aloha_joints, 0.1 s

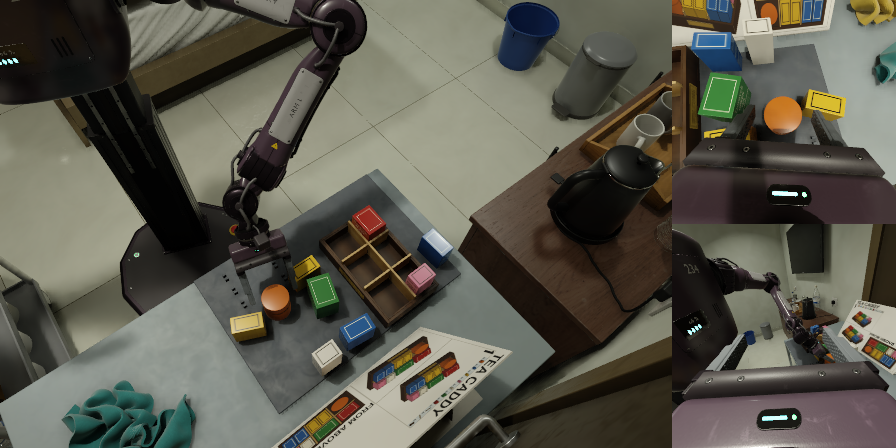R joints 37 97 -55 136 -3 52 -104, 319 -98 477, -8 99 -7, 99 8 -11, 110. L joints 63 63 -117 110 4 -48 -77, 473 269 98, 65 6 -75, 9 -100 0, 82. Torso joints 896. Base. Camera 845 272 1015, -46 16 -87, 29 96 2
[1.096, 1.105, -2.049, 1.912, 0.062, -0.834, -1.339, 0.74, 0.653, 1.686, -0.965, 2.382, -0.044, 0.912, -1.814, 1.00, 0.896, 0.000, 0.000, 0.000]

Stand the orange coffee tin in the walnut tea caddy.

[1.071, 1.066, -2.049, 1.841, 0.084, -0.796, -1.328, 0.74, 0.653, 1.688, -0.966, 2.383, -0.043, 0.912, -1.814, 1.00, 0.896, 0.000, 0.000, 0.000]
